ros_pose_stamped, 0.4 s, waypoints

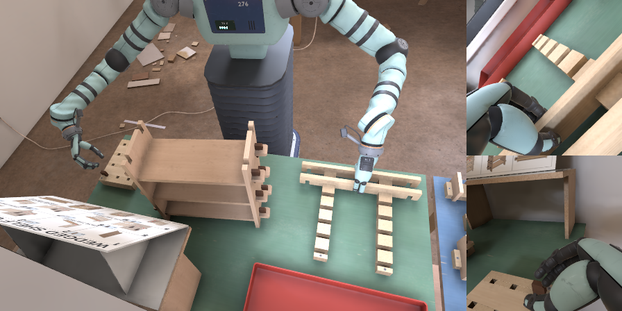R 544 -425 890, 2 77 -64, 100 -3 0, 20, tips 12 23 105, 18 56 105, 3 56 105. L 482 427 832, 0 -1 -100, -100 4 0, 7, tips 13 -31 104, 17 -50 105, 4 -50 106. Base. Camera 991 298 1692, -53 -26 -81, -23 96 -15
right_pose: {position: {x: 0.5438, y: -0.4253, z: 0.8896}, orientation: {x: -0.651, y: -0.629, z: -0.304, w: 0.295}}
right_gripper: {position: 0.0201}
right_thumb: {thumb_x: 0.0124, thumb_y: 0.0230, thumb_z: 0.1046}
right_index: {index_x: 0.0180, index_y: 0.0557, index_z: 0.1050}
right_middle: {middle_x: 0.0032, middle_y: 0.0557, middle_z: 0.1051}
left_pose: {position: {x: 0.4825, y: 0.4269, z: 0.8325}, orientation: {x: 0.693, y: -0.720, z: 0.002, w: 0.003}}
left_gripper: {position: 0.0067}
left_thumb: {thumb_x: 0.0129, thumb_y: -0.0305, thumb_z: 0.1043}
left_index: {index_x: 0.0171, index_y: -0.0498, index_z: 0.1050}
left_middle: {middle_x: 0.0040, middle_y: -0.0499, middle_z: 0.1057}
base: {forward: 0.0000, left: 0.0000, turn_left: 0.000}

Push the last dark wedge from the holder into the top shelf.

right_pose: {position: {x: 0.5636, y: -0.4175, z: 0.8785}, orientation: {x: -0.651, y: -0.629, z: -0.304, w: 0.295}}
right_thumb: {thumb_x: 0.0123, thumb_y: 0.0230, thumb_z: 0.1046}
right_index: {index_x: 0.0182, index_y: 0.0561, index_z: 0.1055}
right_middle: {middle_x: 0.0034, middle_y: 0.0562, middle_z: 0.1058}
left_pose: {position: {x: 0.4826, y: 0.4275, z: 0.8321}, orientation: {x: 0.694, y: -0.720, z: 0.002, w: 0.003}}
left_gripper: {position: 0.0000}
left_thumb: {thumb_x: 0.0148, thumb_y: -0.0484, thumb_z: 0.0971}
left_index: {index_x: 0.0167, index_y: -0.0391, index_z: 0.1011}
left_middle: {middle_x: 0.0042, middle_y: -0.0420, middle_z: 0.1025}
